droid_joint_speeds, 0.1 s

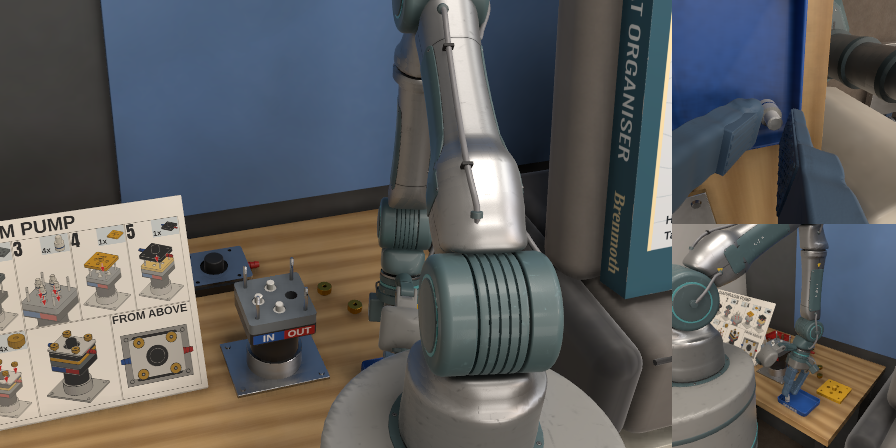R joints 9 55 125 8 20 -91, 342 -36 44, -33 10 -94, -90 26 34, 18. Torso joints 378. Base. Camera -619 366 1086, 77 -24 -59, -26 -96 5

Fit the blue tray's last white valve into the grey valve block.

[-0.02, 0.06, 0.02, -0.02, -0.09, 0.04, 0.85, 0.000, 0.000, 0.000, 0.00]
